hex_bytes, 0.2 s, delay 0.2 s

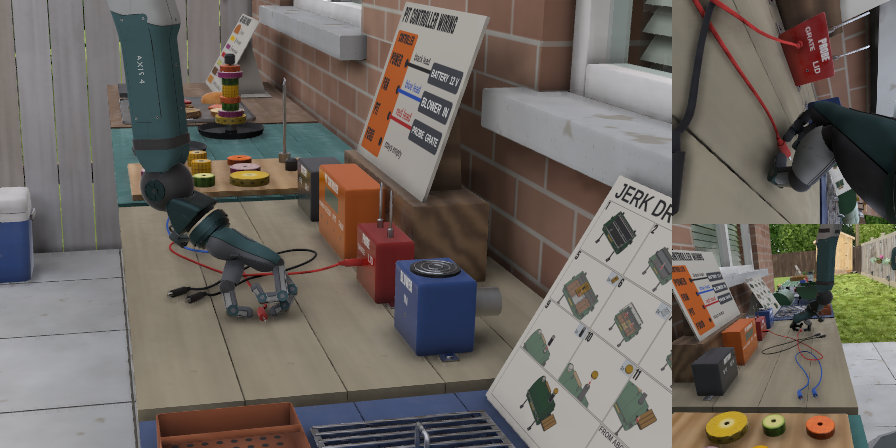R -100 515 1356, 14 89 -44, 98 -7 17, 12, tips 16 28 106, 17 66 108, 7 44 74. Base. Camera 514, 0 26 96, 100 -1 0

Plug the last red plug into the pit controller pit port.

800800800800800800F338008008007FF7E4801800800800800800800
